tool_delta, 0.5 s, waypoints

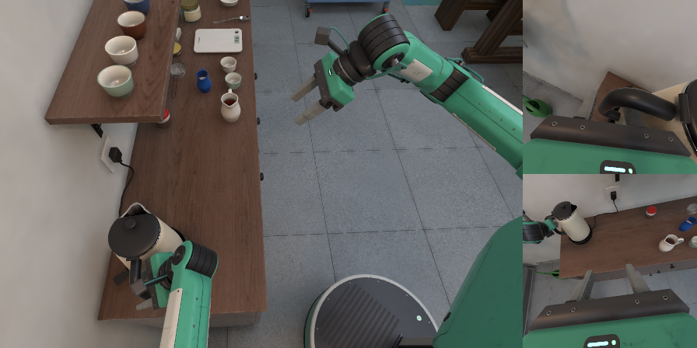R 96 494 463, -63 77 -4, -6 0 100, 60. L -270 748 106, -71 67 -19, -33 -8 94, 48. Camera 885, 2 86 50, 100 -2 0

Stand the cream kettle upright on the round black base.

R500500499 L501499434499500499505
